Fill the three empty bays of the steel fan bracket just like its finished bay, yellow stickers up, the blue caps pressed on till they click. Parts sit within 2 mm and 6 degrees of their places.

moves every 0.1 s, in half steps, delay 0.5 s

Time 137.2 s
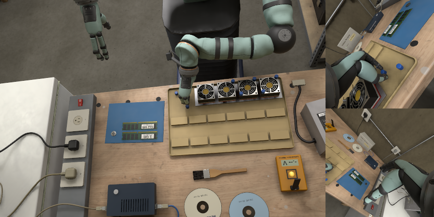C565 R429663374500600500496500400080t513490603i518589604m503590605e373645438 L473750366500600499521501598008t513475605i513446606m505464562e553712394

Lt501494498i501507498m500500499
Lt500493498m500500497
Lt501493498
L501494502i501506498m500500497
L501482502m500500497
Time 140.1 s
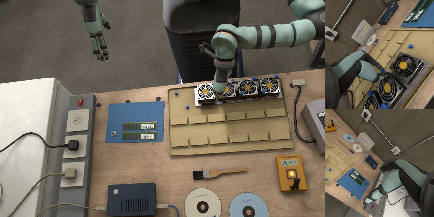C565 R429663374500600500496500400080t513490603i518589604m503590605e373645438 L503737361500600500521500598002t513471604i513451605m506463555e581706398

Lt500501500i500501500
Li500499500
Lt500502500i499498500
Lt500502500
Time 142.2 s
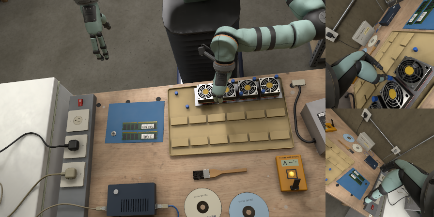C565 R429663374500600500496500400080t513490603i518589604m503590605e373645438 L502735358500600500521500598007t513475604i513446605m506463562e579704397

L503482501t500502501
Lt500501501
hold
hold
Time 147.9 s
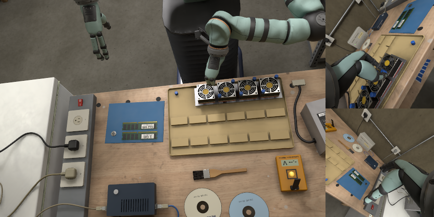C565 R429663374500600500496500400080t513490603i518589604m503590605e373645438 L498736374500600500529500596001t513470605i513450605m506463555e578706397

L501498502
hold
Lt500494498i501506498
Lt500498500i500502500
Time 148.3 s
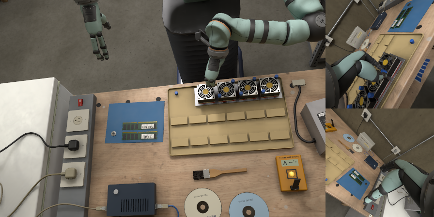C565 R429663374500600500496500400080t513490603i518589604m503590605e373645438 L497738374500600500530500595001t513470605i513450605m506463555e578707398

Lt500501500i500499500
Lt500501500i500499500
Lt500502500i500498500
Lt500502500i499497500
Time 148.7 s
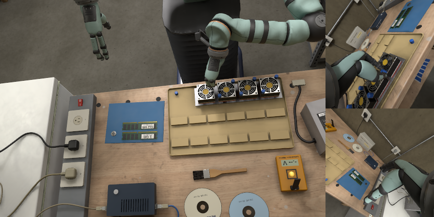C565 R429663374500600500496500400080t513490603i518589604m503590605e373645438 L497738374500600500530500595001t513470605i513450605m506463555e578708398

Lt500503500
Li500498500m500500502
hold
Lm500500506
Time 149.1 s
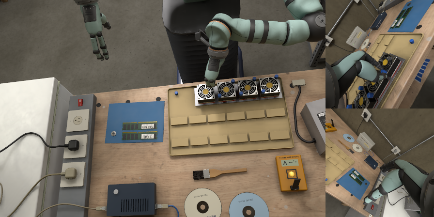C565 R429663374500600500496500400080t513490603i518589604m503590605e373645438 L497738374500600500530500595004t513472605i513449606m505463555e578707398

L502496504
L501486502m500500504
L501478502
L500476500m500500502
L501480497e497496497
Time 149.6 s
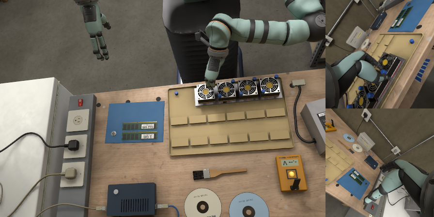C565 R429663374500600500496500400080t513490603i518589604m503590605e373645438 L497738374500600500530500595008t512475605i513446606m506463556e578708398

L497488488
L494496481
L496502486
L500508496
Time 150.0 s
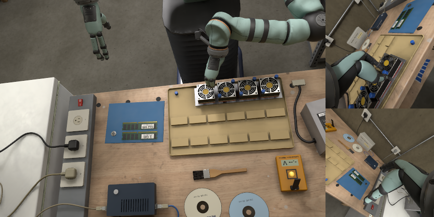C565 R429663374500600500496500400080t513490603i518589604m503590605e373645438 L497736374500600500530500595008t512475605i513446606m506463561e578706397

L501512502
L502512504
L501510502
L503506501
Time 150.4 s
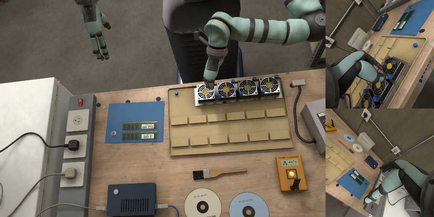C565 R429663374500600500496500400080t513490603i518589604m503590605e373645438 L496734371500600500530499595008t512475605i513446606m506463562e577705396

L503494501t501500500
L502484499
L501484502
L502490504
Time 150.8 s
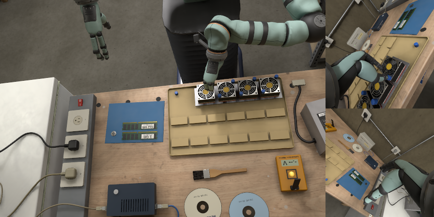C565 R429663374500600500496500400080t513490603i518589604m503590605e373645438 L496736370500600500530500595008t513475605i513446606m506463562e577707397

L502494504
hold
L499498503
L484498502500502500500
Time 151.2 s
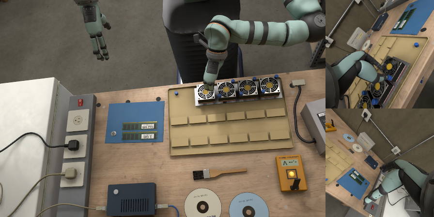C565 R429663374500600500496500400080t513490603i518589604m503590605e373646438 L496735370500600501530499595008t513475605i513446606m506463562e577706397

L465498504498504501500
L442498507498506501500
L424496510500508500500
L414498512500506500500
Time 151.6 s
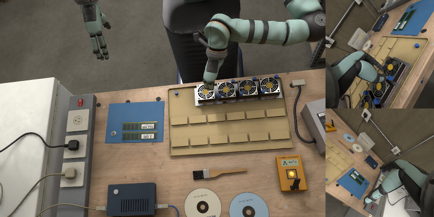C565 R429663374500600500496500400080t513490603i518589604m503590605e373645438 L496734370500600500530500595008t513475605i513446606m506463562e577705396

L411502511499506503500
L421518509499506503500
L437536509
L462540507
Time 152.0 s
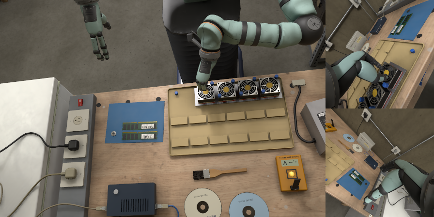C565 R429663374500600500496500400080t513490603i518589604m503590605e373645438 L488734370500600500533500595008t513475605i513446606m506463562e569706394

L487534505
L499520503
hold
hold
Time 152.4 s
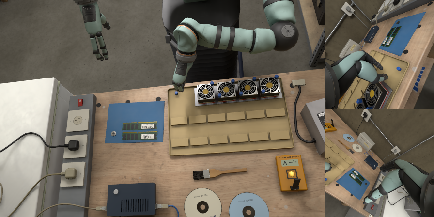C565 R429663374500600500496500400080t513490603i518589604m503590605e373645438 L469737372500600500537500593008t513475605i513446606m506463562e552706391

hold
L501508502
L503518501497502499500
L503522503
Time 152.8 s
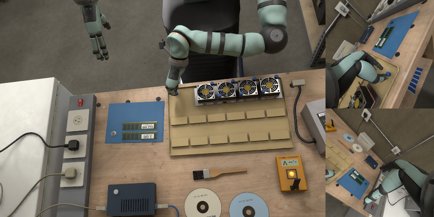C565 R429663374500600500496500400080t513490603i518589604m503590605e373645438 L464744373500600500537500593008t513475605i513446606m506463562e547711393

L503520503500500500500
L501510502
hold
hold
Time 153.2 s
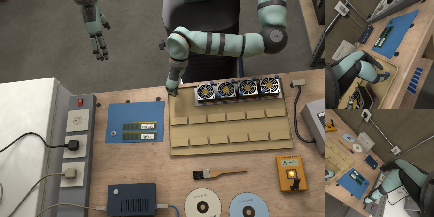C565 R429663374500600500496500400080t513490603i518589604m503590605e373645438 L464746373500600500538500593008t513475605i513446606m506463562e547711393

hold
Lt500495500i501506500
Lt500495499i500506499m500500499
Lt500498500i500503500m499500500
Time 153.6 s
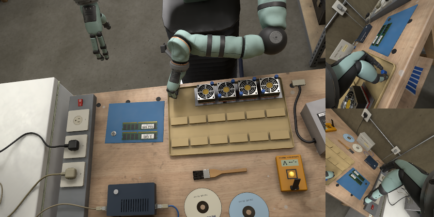C565 R429663374500600500496500400080t513490603i518589604m503590605e373645438 L464750373500600499538501593008t513475605i513446606m506463562e547714394

Lt500498499i500503499
Lt500494498i501507498m500500499
Lt500493498i501508498m500500497
Li501507498
L501494502m500500497
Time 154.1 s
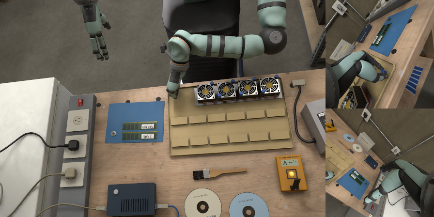C565 R429663374500600500496500400080t513490603i518589604m503590605e373645438 L464750373500600499538501593003t513472605i513450606m506463562e547714394

L501484502m500500497
L502470504t501493498
L506450500
L515428494m500500497
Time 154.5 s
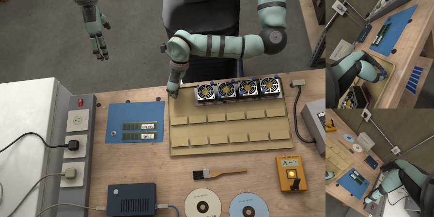C565 R429663374500600500496500400080t513490603i518589604m503590605e373645438 L464750373500600499538501593002t513471604i513451605m505463560e547714394

L532430484
L556446472
L572468464
L577492461
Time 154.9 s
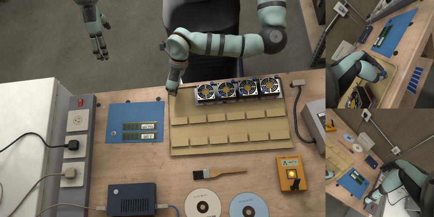C565 R429663374500600500496500400080t513490603i518589604m503590605e373645438 L464745373500600499538501592002t513472604i513451605m505463557e547712394

L566508466
L543516478
L522514491
L508506499t501494498i501505498
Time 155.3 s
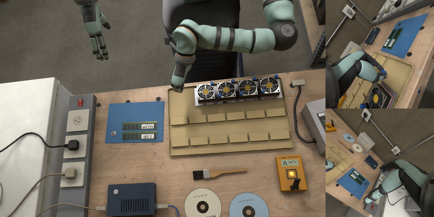C565 R429663374500600500496500400080t513490603i518589604m503590605e373645438 L473733368500600499538501592002t513471604i513451605m505463555e553705391

Lt501496499i501503499m500500501
hold
Lm500500502
L501498502501500502500i500504499
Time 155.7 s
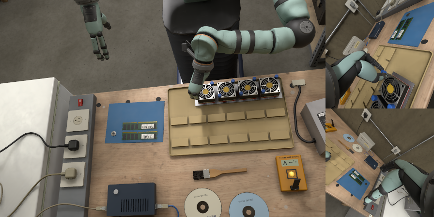C565 R429663374500600500496500400080t513490603i518589604m503590605e373645438 L485735361500600499538501592002t513471604i513451605m505463555e566706393

L502498504
L502500504502498499500
L502506504
L501508502500500500500
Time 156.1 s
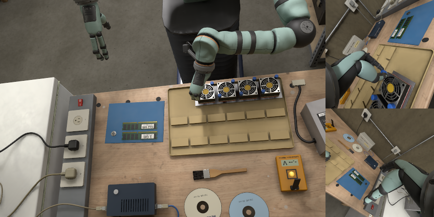C565 R429663374500600500496500400080t513490603i518589604m503590605e373645438 L485736361500600499538501592002t513472604i514451605m505463555e567707394

L501506502
L501504502
hold
hold
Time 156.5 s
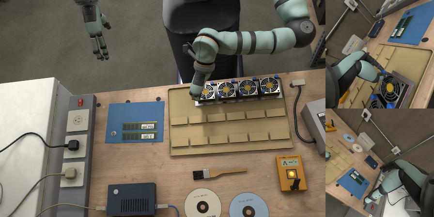C565 R429663374500600500496500400080t513490603i518589604m503590605e373645438 L485736361500600500537500593002t513471604i513450606m505463557e567707394

hold
Lt500498500i500502500
Lt500501500i500501500
Li500499500
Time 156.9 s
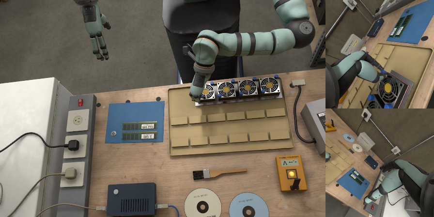C565 R429663374500600500496500400080t513490603i518589604m503590605e373645438 L485738361500600500537500593002t513471604i513450606m505463557e566708394

Lt500502500i500498500
Lt500502500i500497500
Lt500502500
Li500498500m500500502
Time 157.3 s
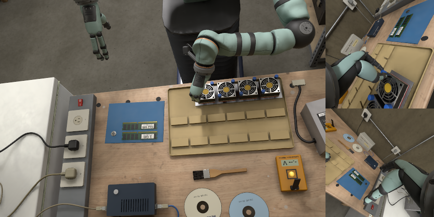C565 R429663374500600500496500400080t513490603i518589604m503590605e373645438 L485738361500600500537500593003t513472604i513450606m505463557e566708394

hold
hold
Lm500500502
L503492503
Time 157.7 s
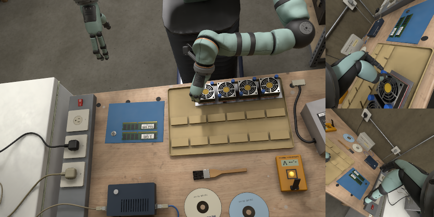C565 R429663374500600500496500400080t513490603i518589604m503590605e373645438 L485738361500600500537500593006t513474604i513447606m505463557e566708394

L503482503m500500502
L503476501m500500502
L502476499
L499484492
L493492483m500500501
L493500483
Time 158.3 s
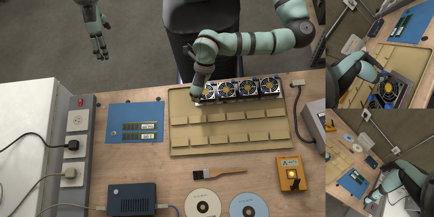C565 R429663374500600500496500400080t513490603i518589604m503590605e373645438 L485737361500600500537500593007t513475604i513446606m505463560e567708394

L499506492
L502510499
L501512502e499518507
L501510502
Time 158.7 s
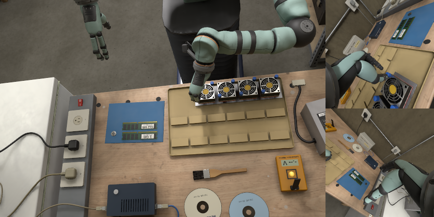C565 R429663374500600500496500400080t513490603i518589604m503590605e373645438 L484734360500600500537500593007t513475604i513446606m505463561e566706393

L503508503t500501500
L503500501
L503488501
L501482502t500502501
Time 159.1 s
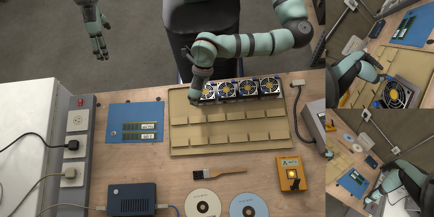C565 R429663374500600500496500400080t513490603i518589604m503590605e373645438 L484736357500600500537500593007t513475604i513446606m505463562e565706393

hold
L502492504
hold
hold
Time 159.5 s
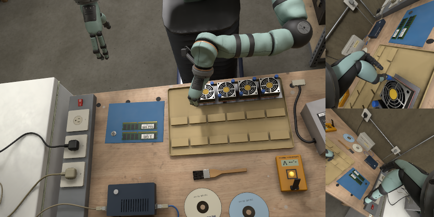C565 R429663374500600500496500400080t513490603i518589604m503590605e373645438 L484736357500600501537499593007t513474604i513446606m505463562e564708394

L501476502t500504500i500496500
L504452505t500509500i500490500
L523440519500494500500t500514500i499485500
L547436535500488500500t500517500i499483500
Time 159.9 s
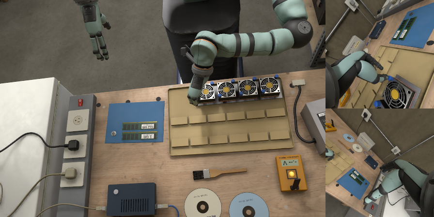C565 R429663374500600500496500400080t513490603i518589604m503590605e373645438 L484734358500600500537500593008t513476605i513446606m505463562e564706393

L568448550500484500500t500519499i500482499
L580462558500480500500t500518499i500483499
L584470562502478499500t500517498i500484498
L585472564502478499500i500490498
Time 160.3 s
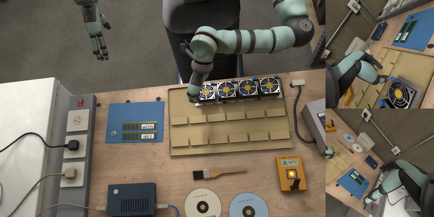C565 R429663374500600500496500400080t513490603i518589604m503590605e373645438 L484728358500600500537500593017t513481605i513440606m505463562e564703392

L584472562502478499500
L581472559504476498500
L566476548504476498500e546448533
L547482535501478497500e526462522
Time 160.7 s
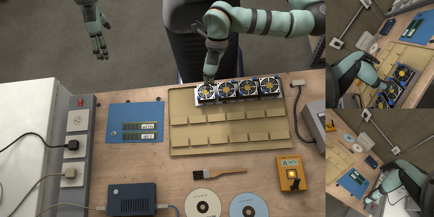C565 R429663374500600500496500400080t513490603i518589604m503590605e373645438 L499718369499600499524501597049t513502604i512418605m505463562e576693393

L526490520501486497500e511476511
Le503492503
hold
hold
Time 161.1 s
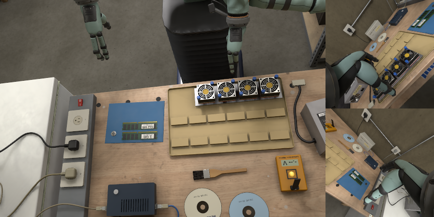C565 R429663374500600500496500400080t513490603i518589604m503590605e373645438 L517712382499600499507501600061t512511603i512411604m505463562e592680401

hold
hold
hold
hold
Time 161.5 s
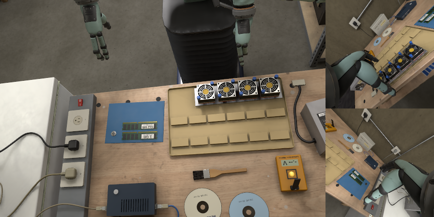C565 R429663374500600500496500400080t513490603i518589604m503590605e373645438 L522711385500600499499501600061t512511603i513411604m505463562e596674404

hold
hold
hold
hold
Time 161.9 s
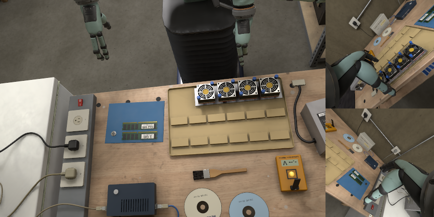C565 R429663374500600500496500400080t513490603i518589604m503590605e373645438 L522711385500600500499500600061t512511603i513411604m505463562e596674404

hold
hold
L501498502
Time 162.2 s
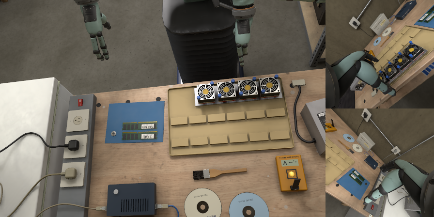C565 R429663374500600500496500400080t513490603i518589604m503590605e373645438 L522711385500600500499500600061t512511603i513411604m505463562e596674404

done
